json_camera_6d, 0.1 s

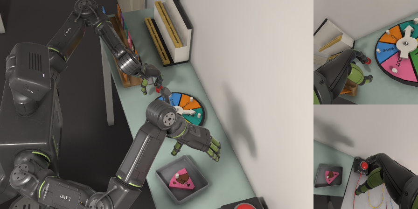R 111 137 1408, -2 65 76, 100 -4 6, 96, tips 15 -12 123, 21 106 124, 4 106 125, -13 107 122, -28 104 102. L -23 -65 1938, -3 65 76, -74 49 -46, 47, tips 15 -16 124, 23 -77 125, 7 -78 125, -10 -40 66, -22 -39 59. Camera 1478, 2 -65 -76
{"right": {"position": [0.111, 0.137, 1.408], "rotation": [-0.069, -0.758, 0.648, 0.997, -0.037, 0.064], "gripper": 0.096, "thumb": [0.015, -0.012, 0.123], "index": [0.021, 0.106, 0.124], "middle": [0.004, 0.106, 0.125], "ring": [-0.013, 0.107, 0.122], "little": [-0.028, 0.104, 0.102]}, "left": {"position": [-0.023, -0.065, 1.938], "rotation": [0.671, 0.576, -0.467, -0.741, 0.492, -0.457], "gripper": 0.047, "thumb": [0.015, -0.016, 0.124], "index": [0.023, -0.077, 0.125], "middle": [0.007, -0.078, 0.125], "ring": [-0.010, -0.040, 0.066], "little": [-0.022, -0.039, 0.059]}}

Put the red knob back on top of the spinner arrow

{"right": {"position": [0.111, 0.137, 1.408], "rotation": [-0.069, -0.758, 0.648, 0.997, -0.037, 0.063], "gripper": 0.096, "thumb": [0.015, -0.012, 0.123], "index": [0.021, 0.106, 0.124], "middle": [0.004, 0.106, 0.125], "ring": [-0.013, 0.107, 0.122], "little": [-0.028, 0.104, 0.102]}, "left": {"position": [0.001, -0.082, 1.953], "rotation": [0.672, 0.575, -0.467, -0.740, 0.493, -0.457], "gripper": 0.047, "thumb": [0.015, -0.016, 0.124], "index": [0.023, -0.077, 0.125], "middle": [0.007, -0.078, 0.125], "ring": [-0.010, -0.040, 0.066], "little": [-0.021, -0.039, 0.058]}}
